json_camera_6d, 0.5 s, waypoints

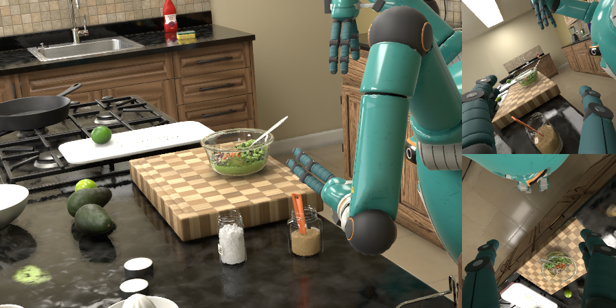R 252 -203 1628, 8 95 30, -38 30 -87, 126, tips 0 -75 146, 12 74 147, -12 74 147. L 179 38 1341, -13 -33 94, 89 39 25, 126, tips 0 75 145, 12 -74 147, -12 -74 147. Camera 599, -8 -95 -30
{"right": {"position": [0.252, -0.203, 1.628], "rotation": [0.921, 0.046, -0.387, -0.382, 0.301, -0.874], "gripper": 0.126, "thumb": [0.000, -0.075, 0.146], "index": [0.012, 0.074, 0.147], "middle": [-0.012, 0.074, 0.147]}, "left": {"position": [0.179, 0.038, 1.341], "rotation": [0.446, -0.861, -0.243, 0.886, 0.387, 0.254], "gripper": 0.126, "thumb": [0.000, 0.075, 0.145], "index": [0.012, -0.074, 0.147], "middle": [-0.012, -0.074, 0.147]}}

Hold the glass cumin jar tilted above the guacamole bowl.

{"right": {"position": [0.251, -0.202, 1.628], "rotation": [0.921, 0.046, -0.387, -0.382, 0.302, -0.873], "gripper": 0.126, "thumb": [0.000, -0.075, 0.146], "index": [0.012, 0.074, 0.147], "middle": [-0.012, 0.074, 0.147]}, "left": {"position": [0.173, 0.074, 1.294], "rotation": [-0.023, -0.981, -0.192, 0.874, -0.113, 0.472], "gripper": 0.126, "thumb": [0.000, 0.075, 0.145], "index": [0.012, -0.074, 0.147], "middle": [-0.012, -0.074, 0.147]}}
